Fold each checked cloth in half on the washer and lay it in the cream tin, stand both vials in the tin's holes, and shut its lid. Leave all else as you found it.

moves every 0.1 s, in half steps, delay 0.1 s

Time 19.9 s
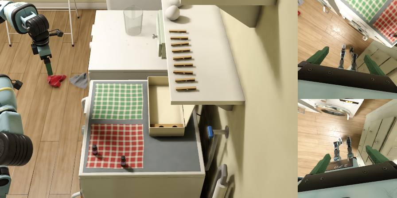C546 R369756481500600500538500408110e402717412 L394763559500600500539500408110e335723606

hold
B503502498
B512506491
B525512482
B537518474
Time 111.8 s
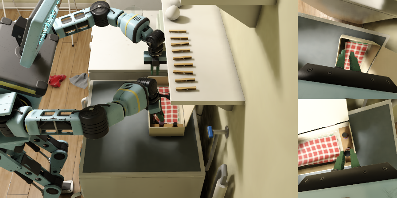C546 R523811523534594501502500400017e457744462 L516805593502600500600498501015e449744633

R500520500
R500520500
R500514500
R500510500
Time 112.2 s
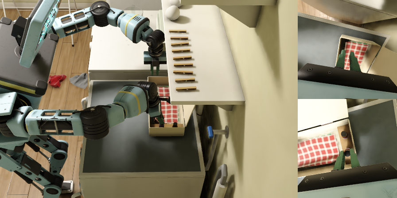C546 R523815523534594501502500400017e457746462 L516805593502600500600498501015e449744632

hold
hold
hold
R500506500
R500512500
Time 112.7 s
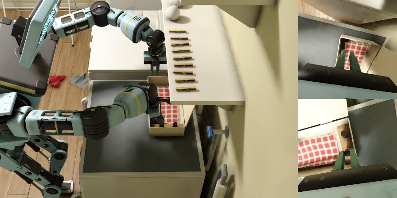C546 R523816523534594501502500400017e457747463 L516805593502600500600498501015e449744632

R500518500
R500520500
R500520500
R500514500500500500510
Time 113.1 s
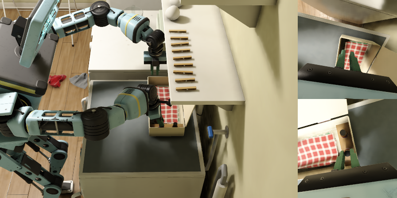C546 R523820523535594501502500400017e457749463 L516805593502600500600498501015e449744632

R500506500
hold
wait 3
R500490500
R500476500500500500496
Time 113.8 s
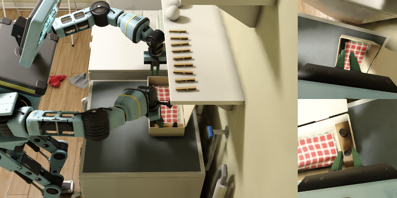C546 R523822523535594501502500400027e458750463 L516805593502600500600498501015e449744632

R498454499 L503496497503504497500
R495440496 L507490492506510494508
R482436484 L513482485513520487500
R466444470499500502505 L520476479518528483508
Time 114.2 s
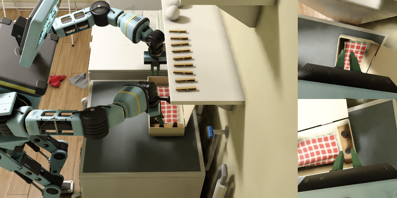C546 R522813522535594501502500400023e457745462 L517804592504600502600496498022e449743632

R447454451 L524468472524534478500
R431466435500500500504 L527464469525538477507
R423472426e457466408 L530462468525540475500e499484485
R420474425500500500504e473478449 L529462470527540475506e499466472
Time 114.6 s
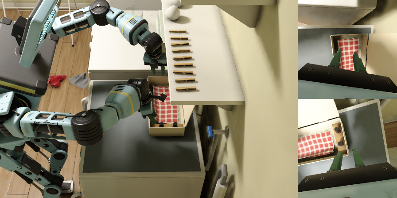C546 R512802513535594501502500400032e452738447 L522798587521597515595484472037e450738626

R419474427e446482410 L529462470527540475500
R420472425502500501503e437484410 L530458468525540475507
R425476427e438490420 L528464465525540475500
R432482437e442498432 L530464466525540475507
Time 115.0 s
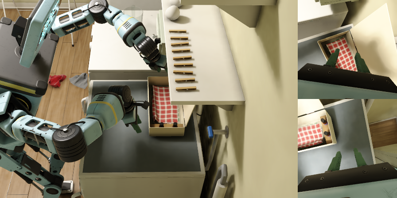C546 R495796496535594501502500400039e440732428 L528789580544586523578476442050e450732621

R452486455e455500451 L530460466525540475500
R468492470 L528460465525540475507
R485496487 L529460463525540475500
R495500496 L527460463525540475507
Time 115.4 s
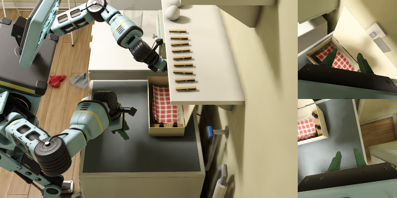C546 R484793486535594501502500400039e430732417 L535781572567571522551478417064e449727618

L527462463525538475500
L525460462525538477507
L523464463524536478500
L521468469520532479500
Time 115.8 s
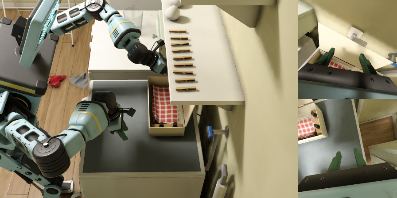C546 R483793485534594501502500400039e429732416 L541772564583554512522489403078e448724616

L514476477514524484500
L509484486509516491500
L504492493
hold
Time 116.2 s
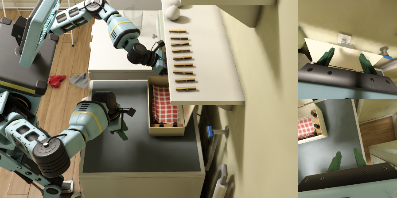C546 R483793485534594500501500400039e429732416 L544767559590543502502500400078e448723616

hold
hold
hold
L510504501
L525508502
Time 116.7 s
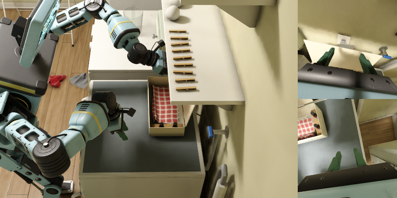C546 R483793485534594500501500400039e429732416 L544766559591542501502500400078e448723616

L540514501
L552518502
L550520502
L544516502501500498497
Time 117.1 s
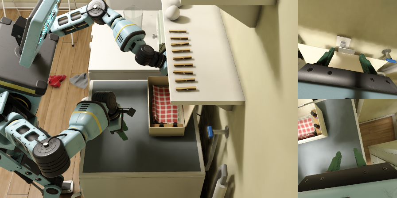C546 R483793485534594500501500400039e429732416 L554769559590543502502500400078e450728612

L532512500
L518508502
L508504501
hold
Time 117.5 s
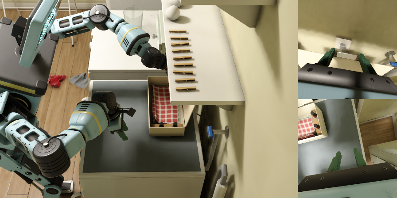C546 R483793485534594500501500400039e429732416 L560772559591542502502500400075e453733608

L500500500
L500500500500500500497
hold
L500500500500500500497
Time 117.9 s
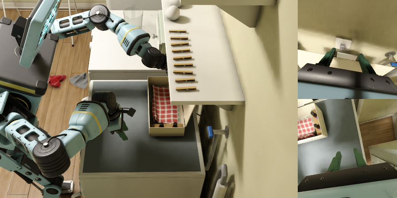C546 R483793485534594500501500400039e429732416 L560772559591542502502500400072e453733608

hold
L500500500500500500497
hold
L500500500500500500497
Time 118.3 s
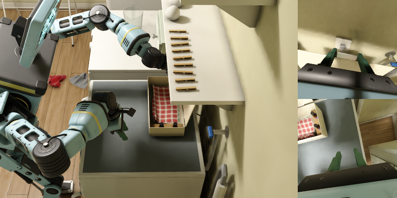C546 R483793485534594500501500400039e429732416 L560772559591542502502500400066e453733608

hold
L500500500500500500497
hold
L500500500500500500497
